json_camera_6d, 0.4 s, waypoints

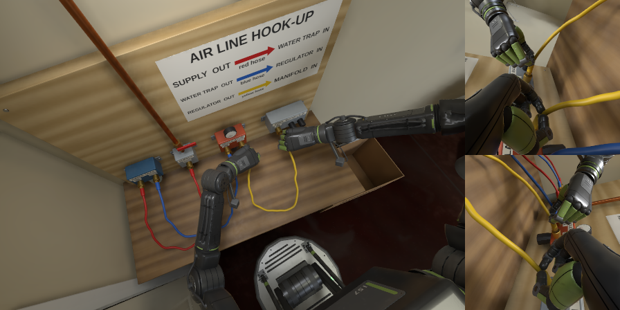R 198 -49 794, -27 -11 96, -92 33 -22, 0, tips 18 36 106, 19 52 108, 6 44 67, -10 40 60, -21 40 54. L 56 6 790, 3 -22 98, -91 39 12, 0, tips 18 -37 106, 19 -53 108, 6 -45 63, -10 -42 56, -22 -41 51. Base. Camera 854, -11 -40 -91
{"right": {"position": [0.198, -0.049, 0.794], "rotation": [0.289, 0.938, 0.191, -0.919, 0.328, -0.219], "gripper": 0.000, "thumb": [0.018, 0.036, 0.106], "index": [0.019, 0.052, 0.108], "middle": [0.006, 0.044, 0.067], "ring": [-0.010, 0.040, 0.060], "little": [-0.021, 0.040, 0.054]}, "left": {"position": [0.056, 0.006, 0.790], "rotation": [0.410, 0.892, 0.187, -0.911, 0.394, 0.119], "gripper": 0.000, "thumb": [0.018, -0.037, 0.106], "index": [0.019, -0.053, 0.108], "middle": [0.006, -0.045, 0.063], "ring": [-0.010, -0.042, 0.056], "little": [-0.022, -0.041, 0.051]}, "base": [0.000, 0.000, 0.000]}

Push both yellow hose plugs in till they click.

{"right": {"position": [0.194, -0.065, 0.802], "rotation": [0.291, 0.936, 0.200, -0.918, 0.332, -0.216], "gripper": 0.000, "thumb": [0.020, 0.054, 0.095], "index": [0.024, 0.033, 0.094], "middle": [0.007, 0.045, 0.063], "ring": [-0.010, 0.041, 0.057], "little": [-0.022, 0.042, 0.051]}, "left": {"position": [0.047, -0.008, 0.797], "rotation": [0.414, 0.889, 0.195, -0.910, 0.398, 0.118], "gripper": 0.000, "thumb": [0.020, -0.055, 0.094], "index": [0.023, -0.035, 0.095], "middle": [0.006, -0.044, 0.063], "ring": [-0.010, -0.043, 0.056], "little": [-0.021, -0.041, 0.051]}, "base": [0.000, 0.000, 0.000]}
